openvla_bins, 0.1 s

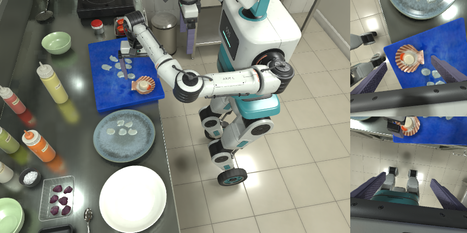R 45 -312 1002, 0 57 82, -17 -81 56, 128. L -141 -178 1061, -1 57 82, -100 5 -5, 126. Camera 885, 0 -57 -82

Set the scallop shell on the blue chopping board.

128 128 128 128 128 128 255 130 126 116 128 128 128 252
